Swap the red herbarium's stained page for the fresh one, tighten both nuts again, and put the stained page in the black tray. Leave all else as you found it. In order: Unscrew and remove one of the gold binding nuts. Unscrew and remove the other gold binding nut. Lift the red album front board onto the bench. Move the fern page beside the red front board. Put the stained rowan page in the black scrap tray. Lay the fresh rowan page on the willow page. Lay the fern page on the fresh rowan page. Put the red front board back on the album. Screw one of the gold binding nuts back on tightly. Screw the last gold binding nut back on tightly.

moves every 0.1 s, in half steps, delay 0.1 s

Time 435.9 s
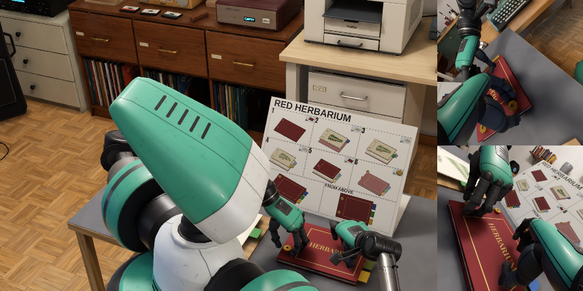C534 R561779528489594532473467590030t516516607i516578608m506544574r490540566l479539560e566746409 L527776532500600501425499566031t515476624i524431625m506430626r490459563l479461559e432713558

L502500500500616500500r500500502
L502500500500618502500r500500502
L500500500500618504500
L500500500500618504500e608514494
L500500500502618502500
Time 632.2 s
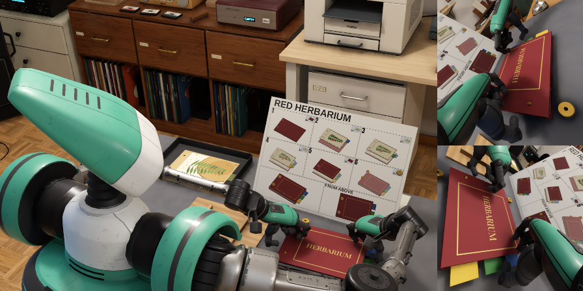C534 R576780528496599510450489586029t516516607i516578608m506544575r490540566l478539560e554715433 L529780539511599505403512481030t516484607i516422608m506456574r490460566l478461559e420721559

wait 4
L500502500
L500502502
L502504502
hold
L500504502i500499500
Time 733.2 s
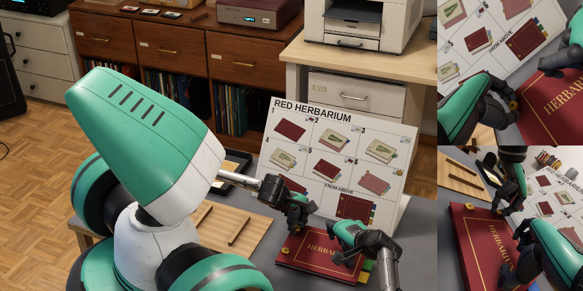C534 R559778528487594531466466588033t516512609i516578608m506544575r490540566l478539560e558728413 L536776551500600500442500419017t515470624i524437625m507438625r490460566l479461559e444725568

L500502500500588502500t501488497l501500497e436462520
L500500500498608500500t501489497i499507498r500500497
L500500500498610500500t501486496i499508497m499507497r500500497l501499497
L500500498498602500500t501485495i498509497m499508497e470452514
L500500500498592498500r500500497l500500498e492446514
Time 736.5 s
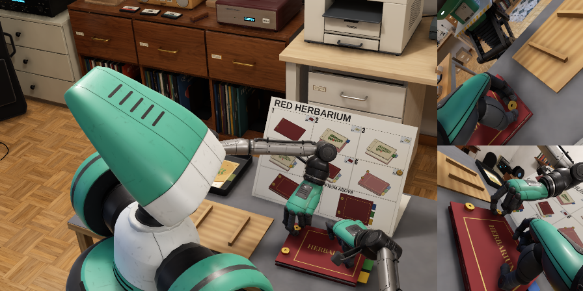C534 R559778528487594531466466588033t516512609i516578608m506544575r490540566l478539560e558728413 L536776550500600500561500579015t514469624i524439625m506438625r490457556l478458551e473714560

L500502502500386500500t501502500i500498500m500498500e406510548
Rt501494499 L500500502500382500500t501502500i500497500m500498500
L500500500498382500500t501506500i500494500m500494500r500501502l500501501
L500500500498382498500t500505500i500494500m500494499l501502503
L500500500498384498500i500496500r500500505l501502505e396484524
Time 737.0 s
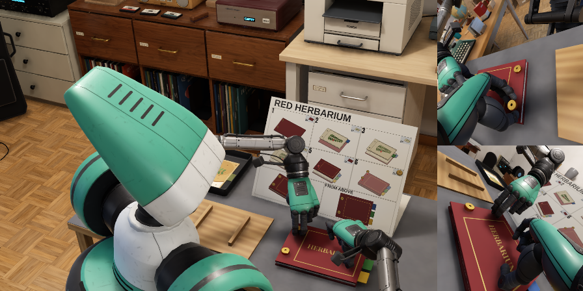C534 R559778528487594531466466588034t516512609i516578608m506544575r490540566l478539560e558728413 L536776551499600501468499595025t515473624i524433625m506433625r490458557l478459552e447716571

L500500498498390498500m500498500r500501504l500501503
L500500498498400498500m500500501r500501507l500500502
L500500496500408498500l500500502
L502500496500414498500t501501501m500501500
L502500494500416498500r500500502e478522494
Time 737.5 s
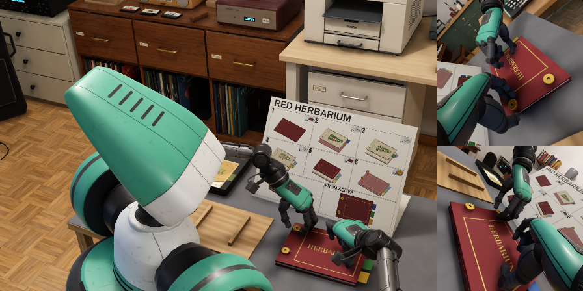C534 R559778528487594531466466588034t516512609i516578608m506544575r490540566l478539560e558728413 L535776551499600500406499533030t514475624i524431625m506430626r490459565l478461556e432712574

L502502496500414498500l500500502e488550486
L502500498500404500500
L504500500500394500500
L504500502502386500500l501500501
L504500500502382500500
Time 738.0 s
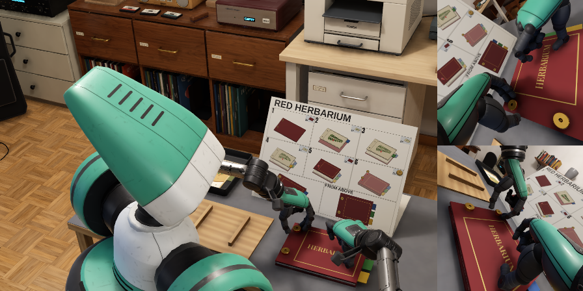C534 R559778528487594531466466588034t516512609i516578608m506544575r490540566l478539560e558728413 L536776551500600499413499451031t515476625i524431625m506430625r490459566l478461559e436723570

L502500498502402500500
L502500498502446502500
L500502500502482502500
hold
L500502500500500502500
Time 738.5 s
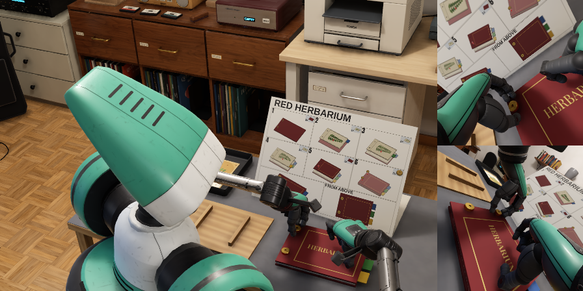C534 R559778528487594531466466588034t516512609i516578608m506544575r490540566l478539560e558728413 L536776551501600500452501412031t515476625i524431625m506430625r490459566l479461559e446729566

L502500500500502502500t500494500i500505500m500505500
L502500500500506502500i500510500m500510500
L502502500500508500500t500494500i499505500m500505500
L500502500500510500500t500495500i499505500m500505500
Rt500495499 L500502500500510500500t500495500
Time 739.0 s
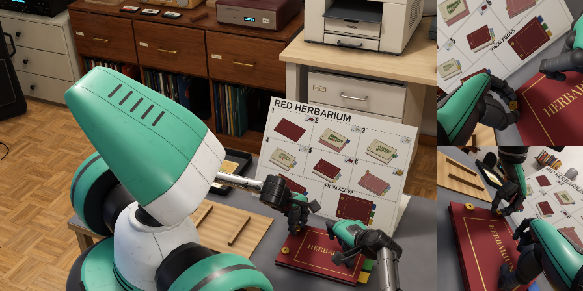C534 R559778528487594531466466588034t516512609i516578608m506544575r490540566l478539560e558728413 L536776551500600500448500414018t515470625i524437625m506438625r490459566l479461559e445729566

L500500500500510502500t500494498i500504499m500503499r500500499
L500500500498528502500t501487495i499507497m500506497r500500497l500500498
L502502500498568500500t501482493i498510496m500509496e448468520
Rt500494499 L500500500500600500500m500509496r500500497l501500497
L500500500500610500500t501482494i498510497m500509496r500500497
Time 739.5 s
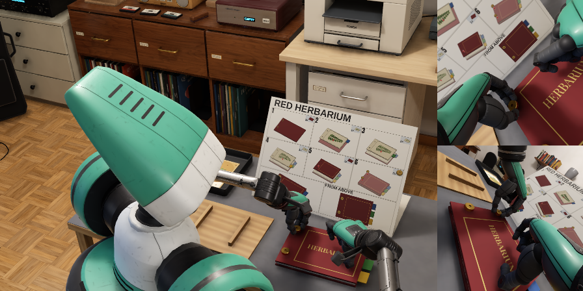C534 R559778528487594531466466588033t516512608i516578608m506544575r490540566l478539560e558728413 L536776551499600500422499437013t516468624i523439625m506439625r490460564l479461557e436723570

L500500500498608500500r500500497l501499498e456452516
L500500500498598498500i499511497r500500497l500500498e478444518
L500500500498588498500r500500497l500500498e496452514
L500500502498584500500
L500500502498584500500r500499497l500499498
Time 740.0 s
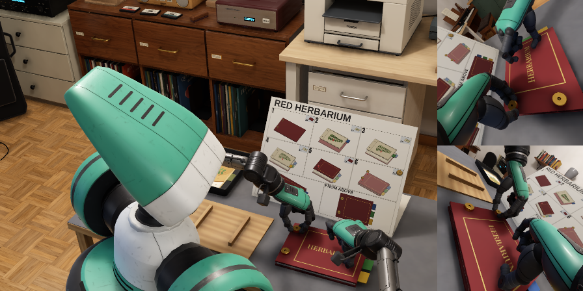C534 R559778528487594531467466588034t516512609i516578608m506544575r490540566l478539560e558728413 L536776551499600501402499519013t515467624i524439625m506439625r491460559l479460554e432713573

L502500502498588500500
L502500502500596500500
L502500502500608500500r499499499l500499499
L500500502498614500500e594512482
L502500502498616502500
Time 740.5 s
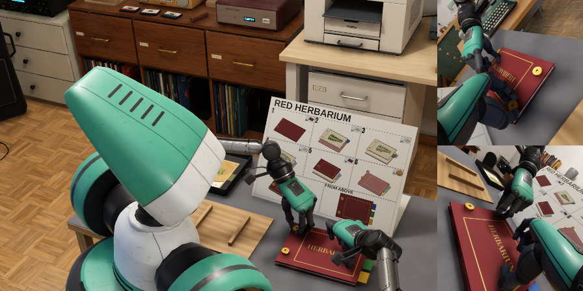C534 R559778528487594531467466588034t516512609i516578608m506544575r490540566l478539560e558728413 L536776551500600501450500587013t515467624i524439625m506439625r490458557l479459552e447716571

L502500502500616502500r500499499l500499499
L500500500502616502500
L500500502502616502500e602484456
L502500502502610502500t501488496i498508497m500507497r500499499
L502498502502574502500t502489497i498507498
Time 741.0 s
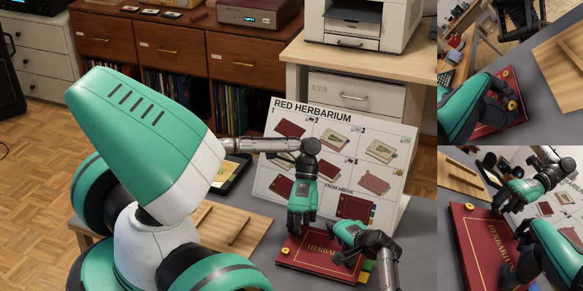C534 R559778528487594531467466588034t516512609i516578608m506544575r490540566l478539560e558728413 L536776551501600500548500588013t515467624i524439625m506439625r490457556l478458551e473715560

L500498502500532502500
hold
Rt501494499 Lt502486495i499508497m499508497
L500500500500500500500t503483495i499509497m499509497
hold
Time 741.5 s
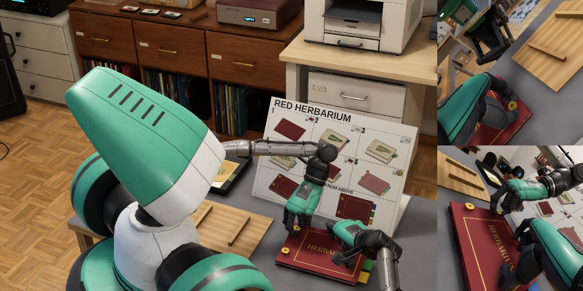C534 R559778528487594531466466588033t516512609i516578608m506544575r490540566l478539560e558728413 L536776550500600499567501574014t515468624i524440625m506439625r490457555l478458551e476714558

hold
hold
L502500502500494500500t502485495i498508497m500507496
Rt500494499 L502500502502482500500t501493498i499503499m500503499
L500502502502446500500t500501500i500499500m500499500
L500502502500408500500
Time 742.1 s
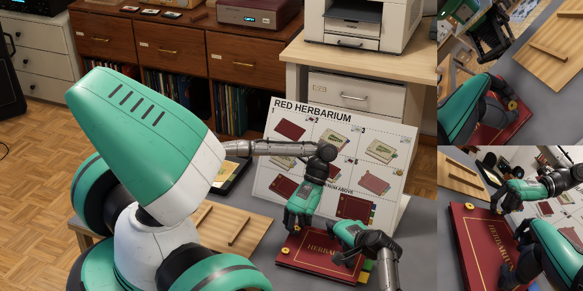C534 R559778528487594531466466588033t516512609i516578608m506544575r490540566l478539560e558728413 L536776550500600500562500579014t514468624i524439625m506438625r490457555l478458551e473715560

L500500502498384498500t501502500i500499500m500499500e402512550
L500500502498378498500t501502500i500498500m500499500
L500500500498378498500t500504500i500496500m500497500
L502500500498380498500t500506500i500492500m500494499r500502504l500502503
L502500500498382498500i499494500m500494499r500501503l501503505e396484524
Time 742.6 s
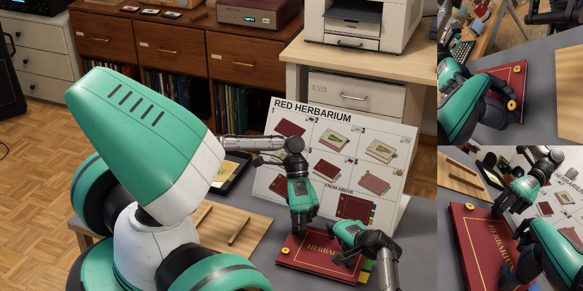C534 R559778528487594531466466588034t516512609i516578608m506544575r490540566l478539560e558728413 L536776551499600501468499595022t515472624i524435625m506434626r490457555l478458551e447717570

L500500498498386498500m500495500r500502507l500501503
L500500496498394498500m500499500r500501504l501501505
L500500496498404498500
L502500496498410498500m500501500r500500502l501501504e466502498
L502500494498410498500r500500502l500500502e478532490
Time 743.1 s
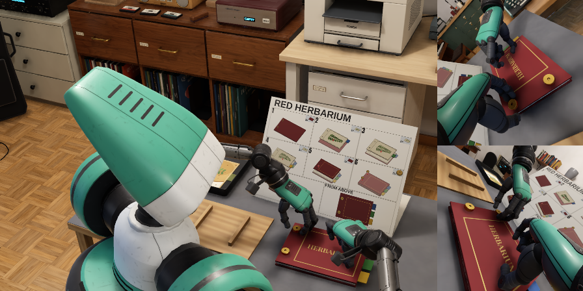C534 R559778528487594531466466588034t516512609i516578608m506544575r490540566l478539560e558728413 L535776551498600501405498531031t515476624i523431625m506430625r490459562l479461558e431713573

L504500496500408498500r500500502e492552484
L504500498502400498500r500500502
L504500500502390500500
L504500500500384500500
L504500500500382500500r500500501
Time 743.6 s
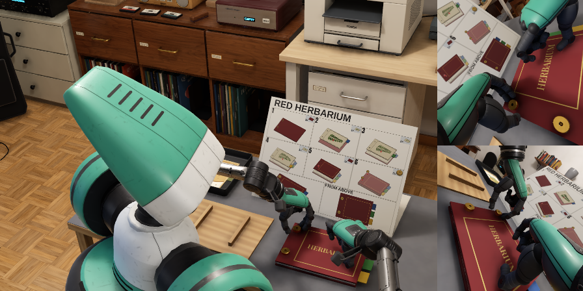C534 R559778528487594531466466588034t516512609i516578608m506544575r490540566l478539560e558728413 L535776551500600499416499446031t515476624i523430625m506430625r490460565l479461559e437726569

L504500498502414500500
L502500496502460502500i500501500
hold
Rt501494499 L500500500
Lt500499500i500501500
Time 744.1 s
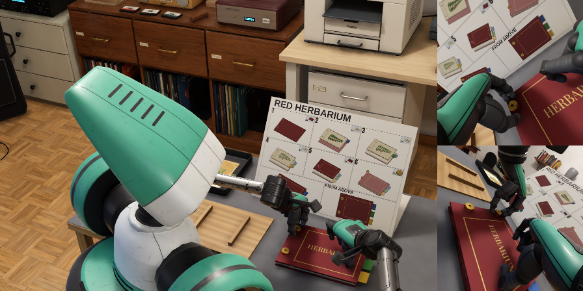C534 R559778528487594531466466588034t516512609i516578608m506544575r490540566l478539560e558728413 L536776550500600500452500413031t515476624i523431625m506430625r490460566l479461559e445731565

L502500502500502500500t500493500i500505500m500506500
L502500502500506500500t500490500m500511500
L500500502500510500500t500495500i500505500m500507500
L500502500500510500500i500505500m500505500
L502502500500510500500t500498499i500501499m500501499
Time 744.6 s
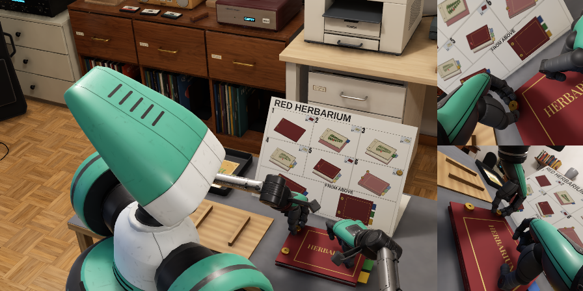C534 R559778528487594531466466588034t516512609i516578608m506544575r490540566l478539560e557728413 L536776551500600500447500415018t515470625i523437626m506438625r490460566l479461559e444730565

L502502500500512500500t501490497i500504498m500504498r500500498l500500499
L502502500500540502500t501482495i499506498m500507497r500500497l500500497e470478516
L500500500500578502500t501480494i499508498m500508497l501500497
L500500502500604500500r500500497
L500500502498612498500i499509497m500509496r500500497l501499498
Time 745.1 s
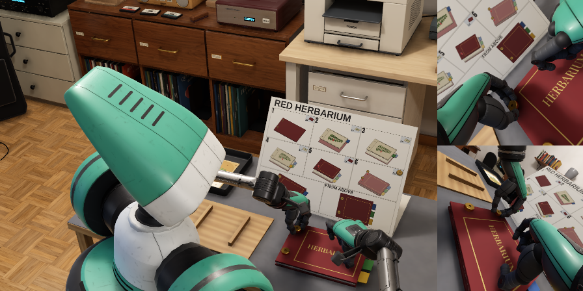C534 R559778528487594531466466588034t516512609i516578608m506544575r490540566l478539560e558728413 L535776551499600500419499442014t516467624i524438625m506439625r490460563l479461557e435724569

L500500502498606498500l500500498e464454516
L500500500498596500500r500500497l500500498e486446518
L502500502498590500500l500500498e506454514
L502500504498588500500r500499497l500499498
L502500502500588498500
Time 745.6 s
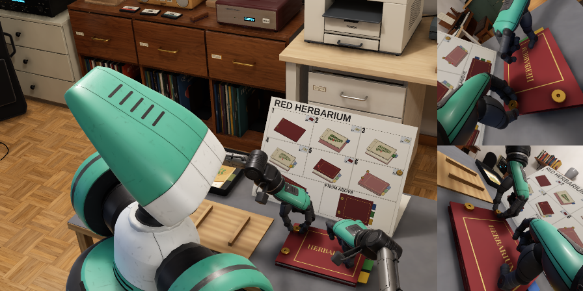C534 R559778528487594531466466588034t517512609i516578608m506544575r490540566l478539560e558728413 L536776551499600500403499525013t515467624i524438625m506439625r490460559l479460554e432714573

L502500502500594498500
Rt500495499 L502500502498604500500r499499498l500499498
L502500502498612502500
L502500502500616502500e604506480
L502500502500616502500
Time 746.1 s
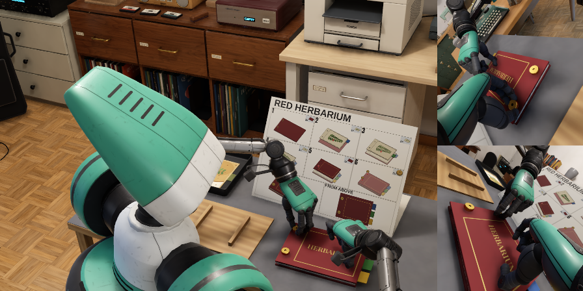C534 R559778528487594531466466588034t516512609i516578608m506544575r490540566l478539560e558728413 L536776551500600500459500591013t515467624i524438625m506439625r490458556l478459551e450718570

L500500502500616502500
L500500502500616502500
L500500502502616502500e598480452
L500500502502596502500
L500500502500552502500t503483494i498509497m499511495r500499500
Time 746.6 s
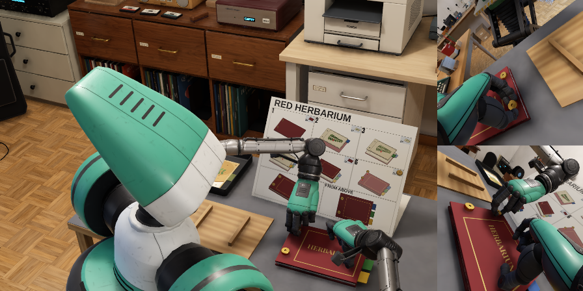C534 R559778528487594531466466588033t516512609i516578608m506544575r490540566l478539560e557728413 L536776551501600500556500583013t514467624i524438625m506438625r490458556l478459551e474715559

Rt500494499 L500500502500516502500
hold
hold
L500500502502494500500t502490497i499505499m500506498
L500500502500484500500t500499500i500501500m500501500
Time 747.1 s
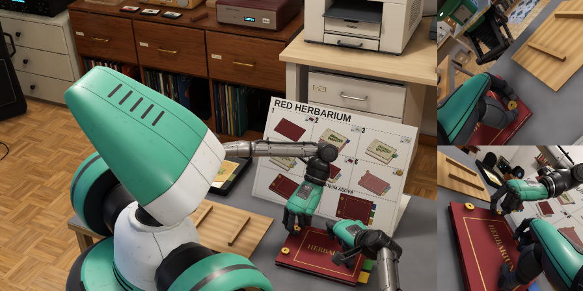C534 R559778528487594531466466588033t516512609i516578608m506544575r490540566l478539560e557728413 L536776551500600500567500574013t514467624i524438625m505439625r490457556l478459551e476715558

L500500502500446498500t500501500i500499500m500499500
L500502502500406498500t500501500i500498500m500499500e428512542
L500502502500384500500t501502500i500498500m500498500
L500500502498380500500t501503500i500497500m500498500
L502500500498380498500t501506500i500494500m500495499r500502502l500501502e384506540
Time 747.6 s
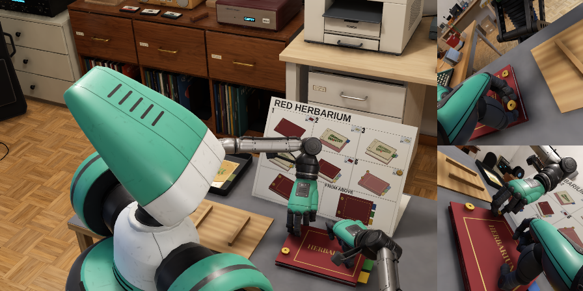C534 R559778528487594531466466588034t516512608i516578608m506544575r490540566l478539560e557728413 L536776551499600501509499600019t514469624i524436625m505435626r490457556l478459551e459718567

L502500500498380498500m501495499r500501504l501502505
L500500498498380498500t500504500m501495500l500501504
L500500498498384496500t500502500m501499500r500501506
L502500496498394496500i500498500l500500502e428476512
L502500496498404496500r500501505
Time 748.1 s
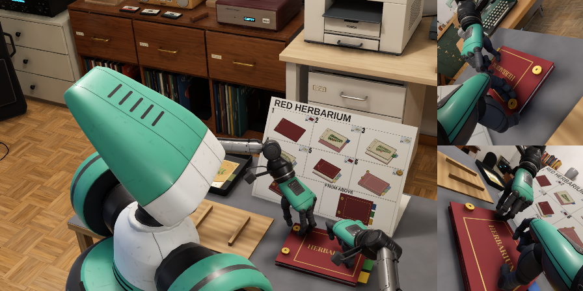C534 R559778528487594531466466588034t516512608i516578608m506544575r490540566l478539560e558728413 L535776551499600501420498560030t514475624i524431625m506429625r490459562l478460555e435715573

L502500494498410498500i499498501r500500502e466500500
L502500494498410498500i499498501r500500502l500500502e476532490
Rt501495499 L502500496500408498500e492554482
L504500498500400498500
L504500500500390500500l501500501
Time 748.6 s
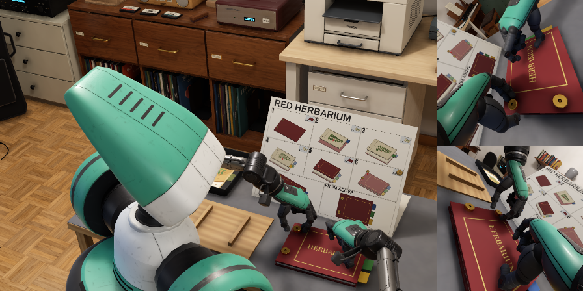C534 R559778528487594531466466588034t516512608i516578608m506544575r490540566l478539560e558728413 L535776551499600500401499483031t514475624i523429626m506430625r490460566l478460558e431722571

L504500500500382500500i501500500
L504500500502382500500i501501500
L504500498502414500500i501502500l500501501
L502500496502460502500i500501500
hold
